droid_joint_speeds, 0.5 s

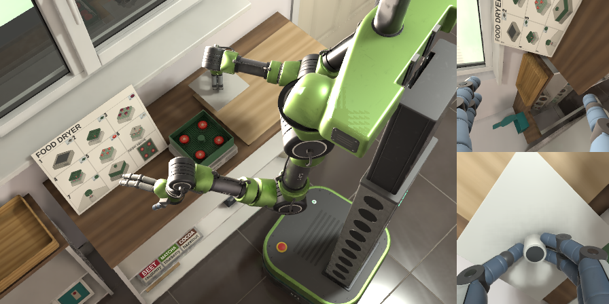R joints -21 24 69 -39 -83 -103, 621 -87 134, 0 0 -100, -57 82 0, 19, tips 0 -18 144, 12 18 146, -12 18 146. L joints 39 -2 129 0 -109 -21, 467 488 320, 78 32 -54, -54 -9 -83, 126, tips 0 75 145, 12 -74 147, -12 -74 147. Torso joints 701. Camera -195 824 1763, 32 -37 -87, -80 -59 -5

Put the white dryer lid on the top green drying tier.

[-0.39, 0.08, 0.01, -0.05, -0.32, 0.26, 0.97, 0.000, 0.000, 0.000, 0.000, -0.002, -0.002, 0.000, -0.002, 0.000, 0.00, 0.00, 0.00, 0.00, 0.00, 0.00, 0.00, 0.000, 0.000, 0.000, 0.000, 0.000, 0.000, 0.000, 0.000, 0.000, 0.000]
